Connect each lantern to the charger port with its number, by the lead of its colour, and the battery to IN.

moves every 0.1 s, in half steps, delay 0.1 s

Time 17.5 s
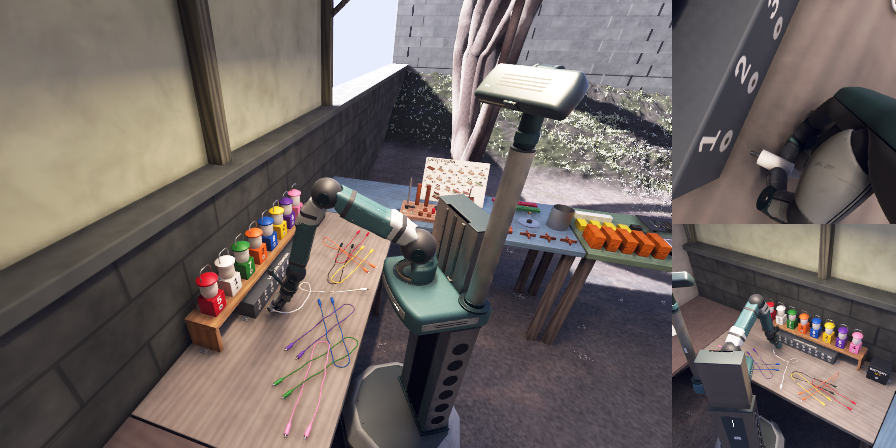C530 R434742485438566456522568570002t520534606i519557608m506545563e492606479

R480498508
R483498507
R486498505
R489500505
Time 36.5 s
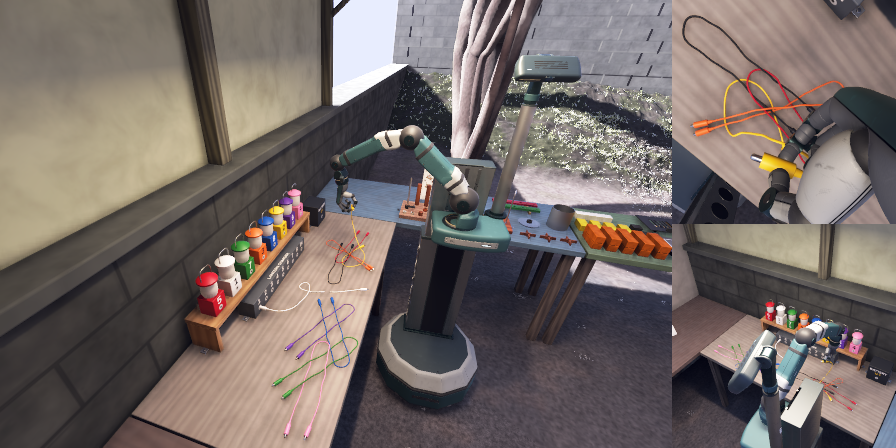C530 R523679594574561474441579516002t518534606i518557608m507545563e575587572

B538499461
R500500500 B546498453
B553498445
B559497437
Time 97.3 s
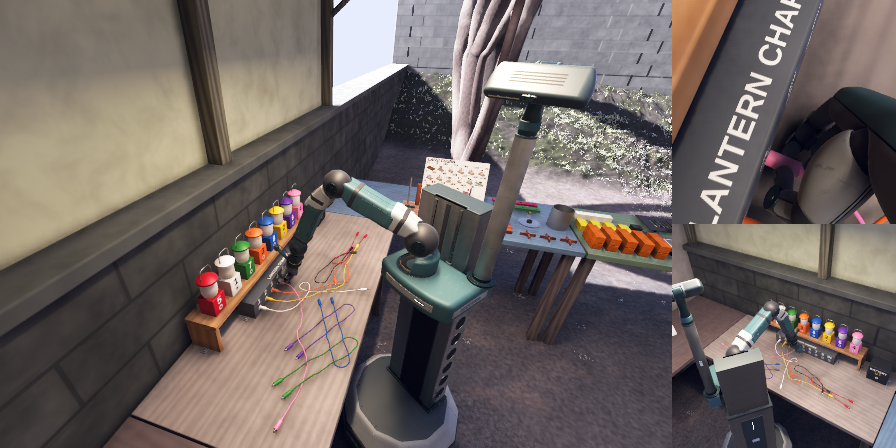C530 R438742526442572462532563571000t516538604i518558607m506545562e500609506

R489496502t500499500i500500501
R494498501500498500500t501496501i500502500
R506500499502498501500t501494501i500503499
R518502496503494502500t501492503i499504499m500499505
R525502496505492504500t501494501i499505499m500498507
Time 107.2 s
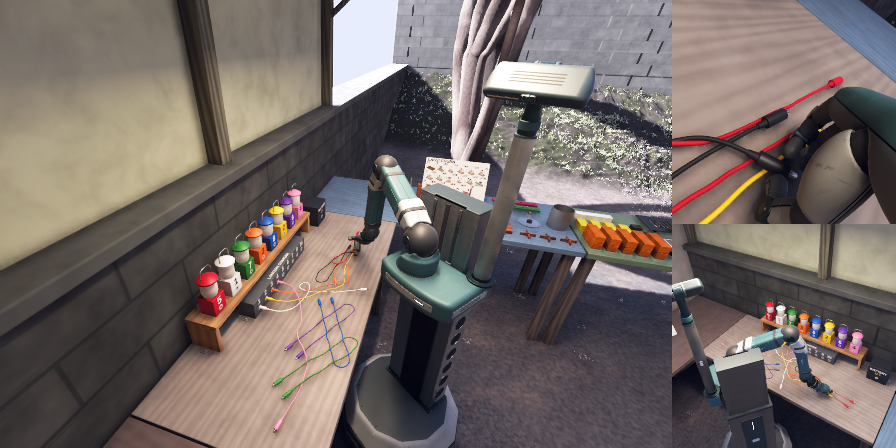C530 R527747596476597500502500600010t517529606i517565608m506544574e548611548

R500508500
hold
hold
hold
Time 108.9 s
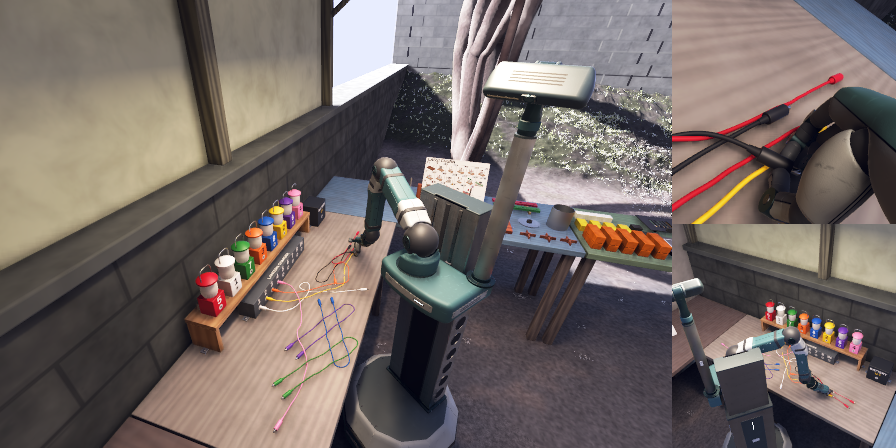C530 R527748596476597501502499600001t518535605i519558607m507544570e548612549

R498500499t500504499m500500497
R498498499m500500497
R498488499i501494498m500500497
R497478500498498499500t500503499i500496499m500500497
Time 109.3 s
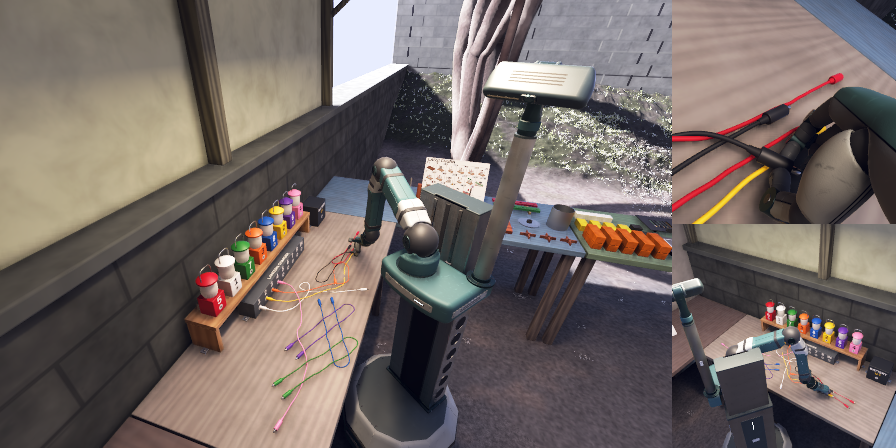C530 R527747596476597501502500600001t518535606i519558607m507544566e548611548

R486470505503488492500t500502500i500497500m500501498
R473466513506474485500i500497499m500501500
R458474521507458473500m500500501
R446486527510444465500m500500502
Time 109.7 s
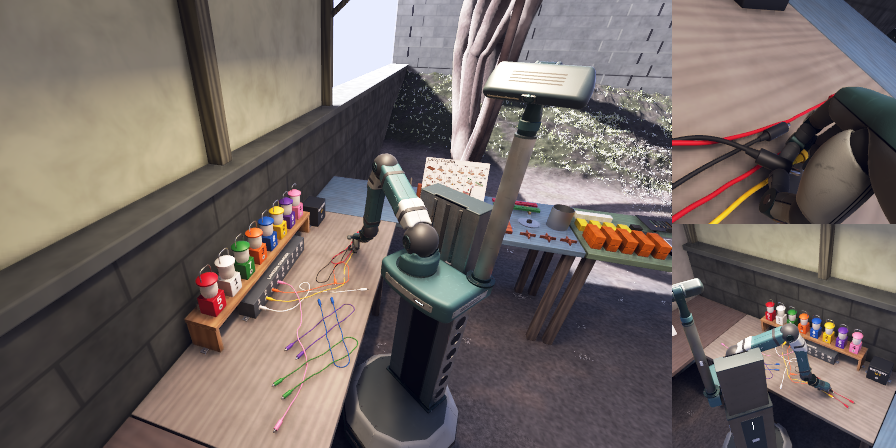C530 R523741598484599501488498599002t518534607i518558608m507544564e546606545

R437496529514438463500
R436504527516440465500
R441514524513444468500t500503498m500500501
R449524520513452472500
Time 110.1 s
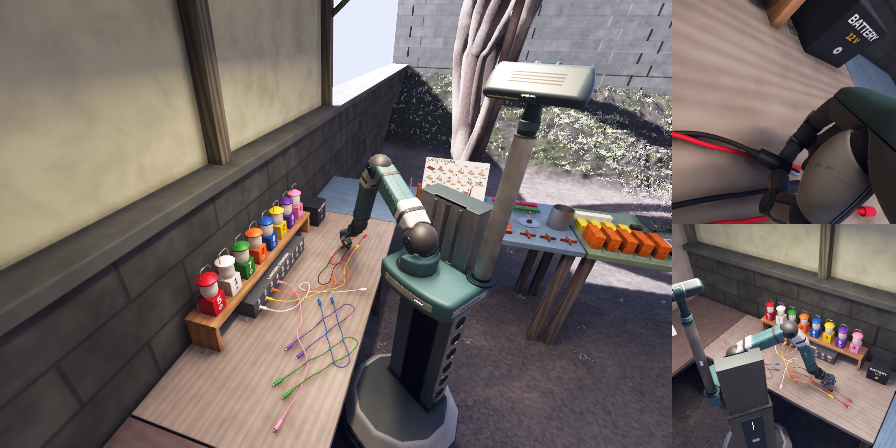C530 R512741604509599509446497584002t518534607i518558608m507544566e539610544

R467528511507470483500
R486526502503488492500
R496518499
R498510499502500501500
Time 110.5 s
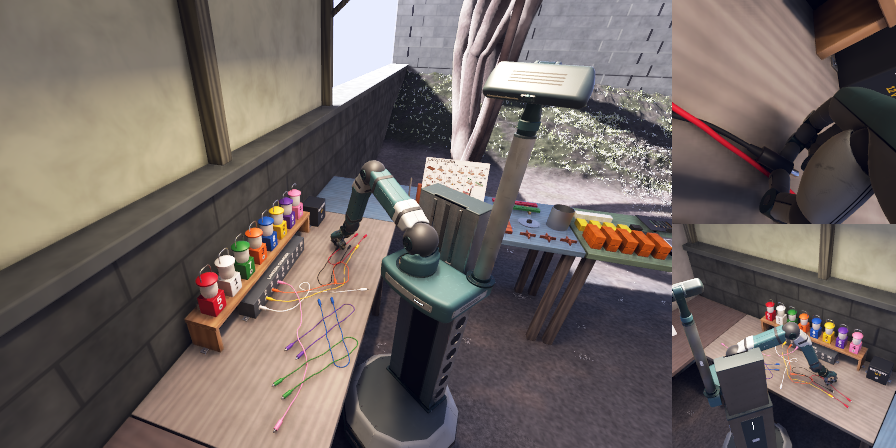C530 R507746607518597516431501573002t517534606i518558608m507544567e536615546

hold
R500502500
hold
hold
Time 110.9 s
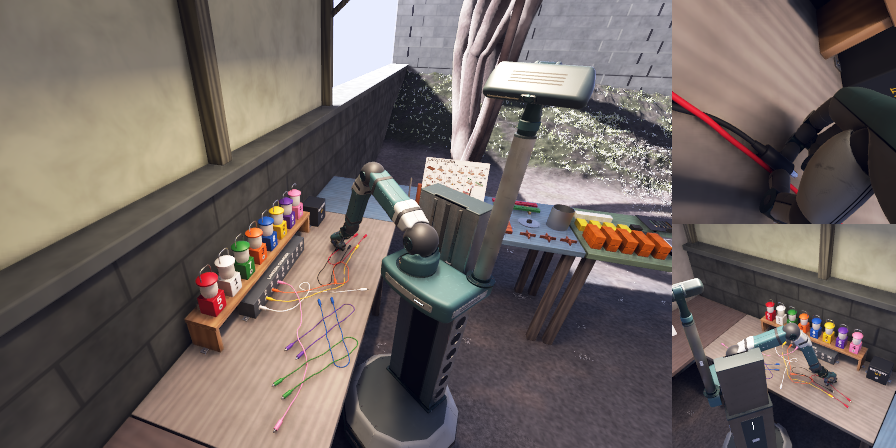C530 R506747607518597517431500573002t517534606i518558608m507544567e536616546

hold
hold
hold
hold
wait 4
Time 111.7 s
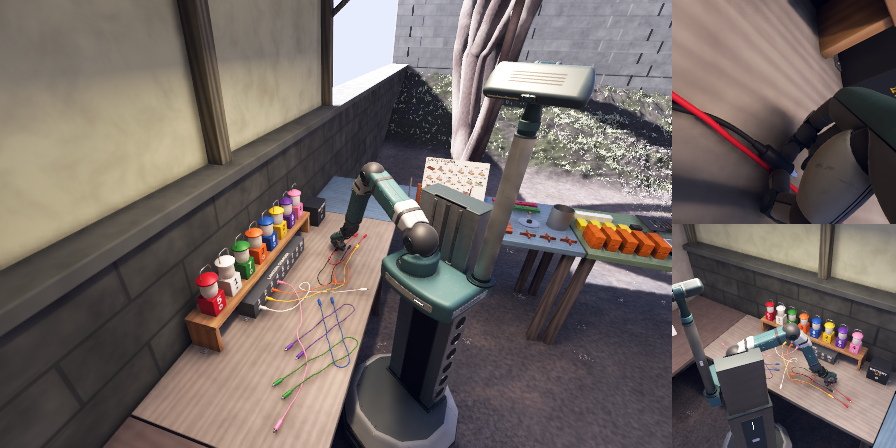C530 R506747607518597516431500573002t517534606i518558608m507544567e536616546

hold
hold
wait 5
R497498500501498498500
R495494504502494497500
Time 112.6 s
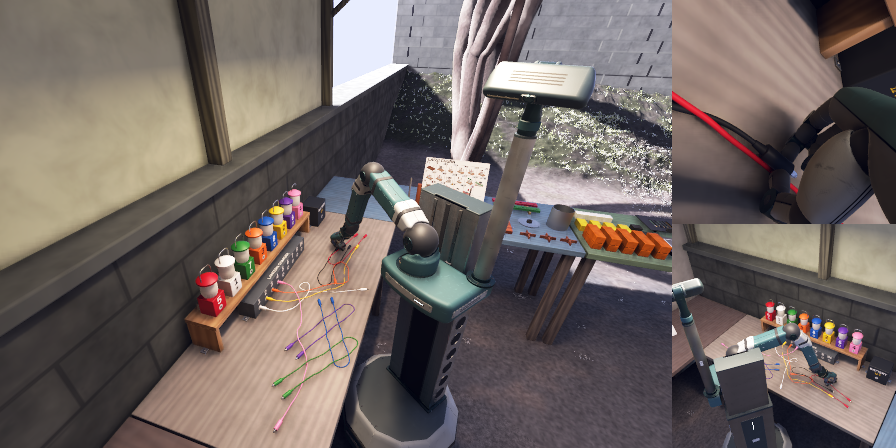C530 R506747607518597517431500572002t517534606i518558608m507544567e536616546

R489492505511484491500
R485492507519472487500
R481500506523466482500
R481506506523468482500
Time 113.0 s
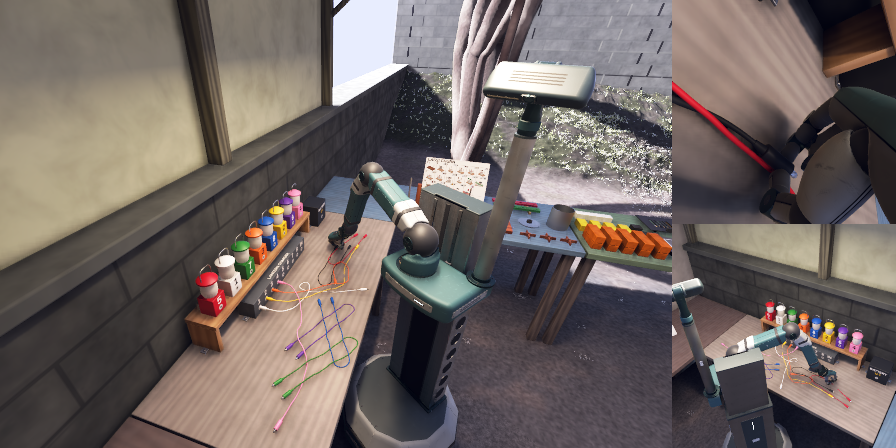C530 R503746609522592532419499559002t517534606i518558608m507544567e534616545

R486508505515478489500
R490504503506490495500
hold
hold
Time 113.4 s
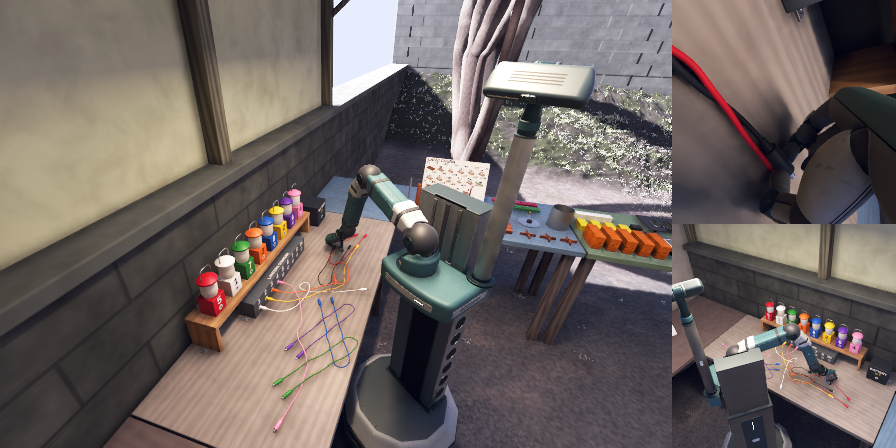C530 R501747610524588540413500550002t517534606i518558608m507544567e532618545

hold
hold
hold
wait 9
R500488500
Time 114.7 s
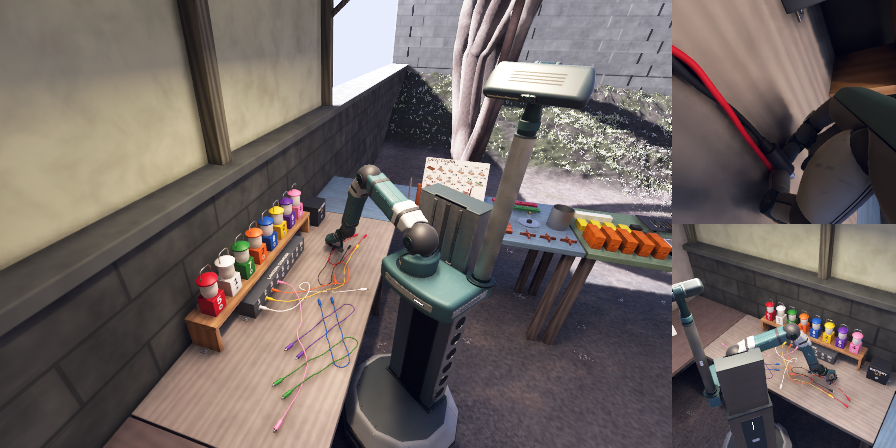C530 R501747610524588540414500550002t517534606i518558608m507544567e532618545

R501470498501498498500t500498500i500502499m500500502
R507442493497494490500t500493501i499509500
R513422485491486481500t500491500i499512500m500498505
R526418472485474467500t500491501i499510500
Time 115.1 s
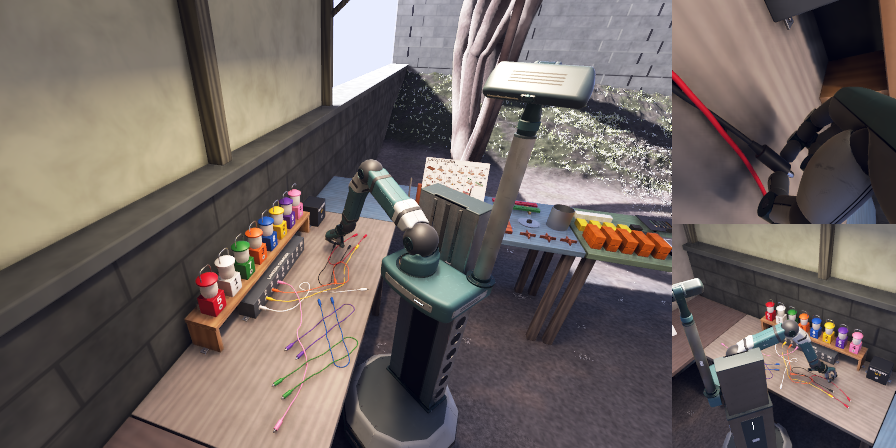C530 R503736608528588539411507546011t517529606i518565608m507544569e534608541

R537422460477464456500m500500505
R543426455472456453500t500498500
R544426453468452455500
R544428453466452458500
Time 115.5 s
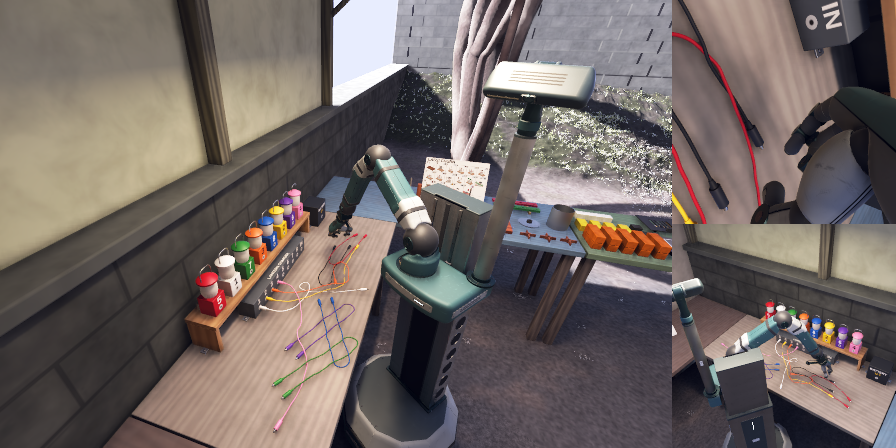C530 R511720599544583535410542513018t517524607i517570608m507543574e539592533

R544428453464450461500
R541432458465452470500
R534442463468460477500
R526458472475470484500
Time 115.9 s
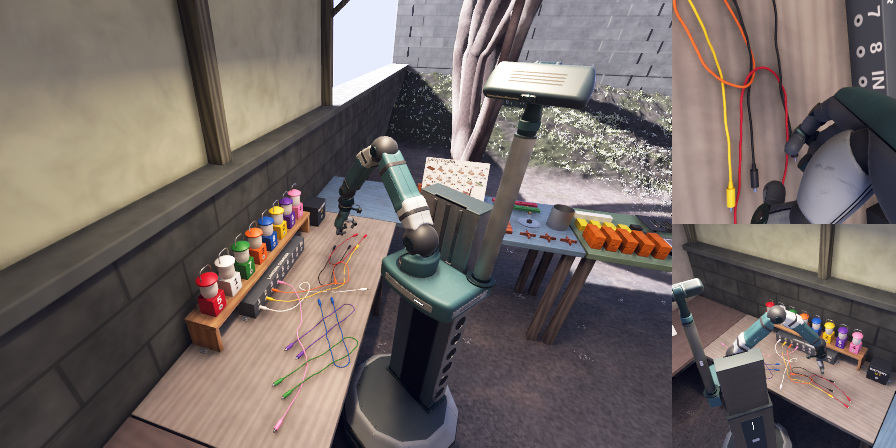C530 R520706589551580533424559472018t517524606i517570608m507544574e543585527

R516474485483482490500
R507488493491492496500
hold
hold
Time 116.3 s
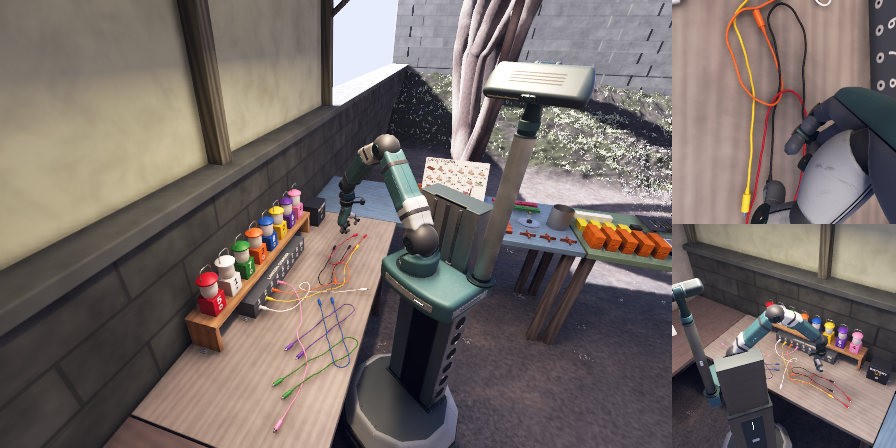C530 R522702587552580531430560461018t517524606i517570608m507544574e543584526

hold
R500500500500500500500 B500500503
B500500513
B500500528
R498500499 B500500542
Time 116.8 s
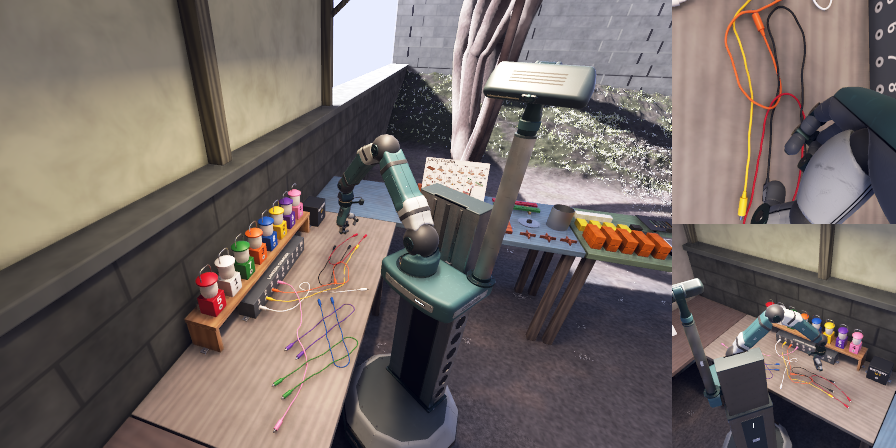C530 R518702585550580533432560459018t517524606i517570608m507544574e542584525

B500500554
B500500563
R500500497 B500500570
B500500574
